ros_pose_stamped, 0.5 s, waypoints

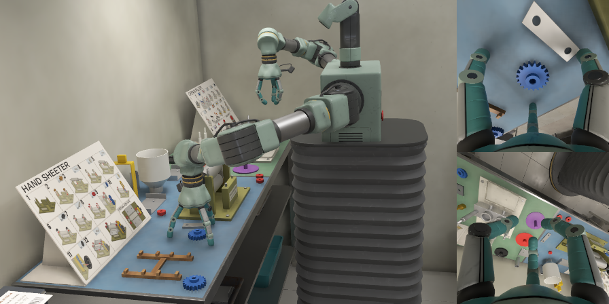R 345 -357 270, -1 0 -100, 7 100 0, 40, tips 0 -36 147, 21 12 147, -21 13 146. L 454 330 16, 0 0 -100, -25 -97 0, 142, tips 0 82 146, 71 -41 147, -70 -41 147. Base. Camera -42 1666 669, 26 -92 -28, -96 -26 -7
right_pose: {position: {x: 0.3450, y: -0.3574, z: 0.2698}, orientation: {x: -0.035, y: -0.999, z: -0.001, w: 0.003}}
right_gripper: {position: 0.0405}
right_thumb: {thumb_x: 0.0000, thumb_y: -0.0358, thumb_z: 0.1466}
right_index: {index_x: 0.0211, index_y: 0.0122, index_z: 0.1465}
right_middle: {middle_x: -0.0212, middle_y: 0.0125, middle_z: 0.1463}
left_pose: {position: {x: 0.4536, y: 0.3296, z: 0.0160}, orientation: {x: -0.992, y: 0.127, z: 0.001, w: 0.001}}
left_gripper: {position: 0.1421}
left_thumb: {thumb_x: 0.0000, thumb_y: 0.0823, thumb_z: 0.1463}
left_index: {index_x: 0.0709, index_y: -0.0407, index_z: 0.1469}
left_middle: {middle_x: -0.0704, middle_y: -0.0408, middle_z: 0.1470}
base: {forward: 0.0000, left: 0.0000, turn_left: 0.000}

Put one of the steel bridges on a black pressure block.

right_gripper: {position: 0.0404}
right_thumb: {thumb_x: 0.0000, thumb_y: -0.0355, thumb_z: 0.1465}
right_index: {index_x: 0.0210, index_y: 0.0121, index_z: 0.1466}
right_middle: {middle_x: -0.0211, middle_y: 0.0124, middle_z: 0.1464}
left_pose: {position: {x: 0.4836, y: 0.3376, z: 0.0166}, orientation: {x: -0.992, y: 0.128, z: 0.000, w: 0.001}}
left_thumb: {thumb_x: 0.0000, thumb_y: 0.0823, thumb_z: 0.1469}
left_index: {index_x: 0.0705, index_y: -0.0409, index_z: 0.1473}
left_middle: {middle_x: -0.0699, middle_y: -0.0406, middle_z: 0.1473}
base: {forward: -0.0001, left: -0.0002, turn_left: 0.000}
